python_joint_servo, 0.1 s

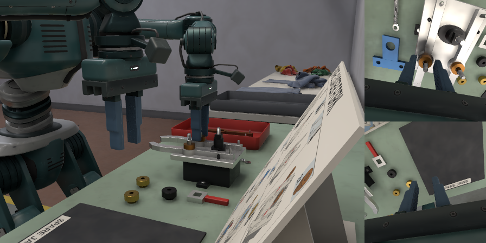R joints 95 57 -92 104 -86 91 -123, 453 -268 152, 0 0 -100, -15 -99 0, 27. L joints 88 16 -96 88 -91 83 -109, 465 19 84, 0 -1 -100, -1 -100 1, 33. Torso joints 426. Base. Camera 727 -672 294, -40 89 -24, 91 40 -2
right.servo_j([1.661, 0.988, -1.613, 1.820, -1.508, 1.590, -2.154])
right.gripper.move(0.027)
left.servo_j([1.544, 0.287, -1.675, 1.539, -1.591, 1.453, -1.901])
left.gripper.move(0.033)
torso.move(0.426)
base.move(0.000, 0.000, 0.000)

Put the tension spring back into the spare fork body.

left.servo_j([1.580, 0.291, -1.649, 1.548, -1.559, 1.490, -1.900])
